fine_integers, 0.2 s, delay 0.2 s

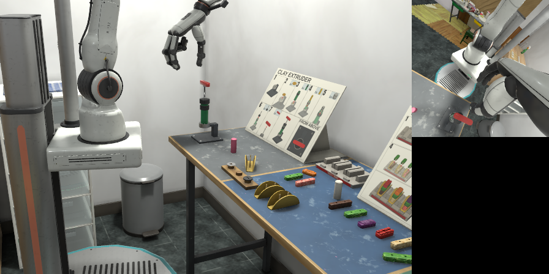R 367 172 315, 7 -1 -100, -96 -26 -7, 70, tips 22 21 176, 34 112 178, 9 112 178, -14 57 94, -30 55 84. Base. Camera 179 -1395 549, 16 94 -32, 99 -16 1
36731,17183,31502,-24614,18928,-993,7000,2160,2092,17648,3387,11206,17815,886,11237,17767,-1428,5706,9386,-3026,5526,8446,0,0,0

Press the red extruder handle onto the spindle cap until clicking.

done
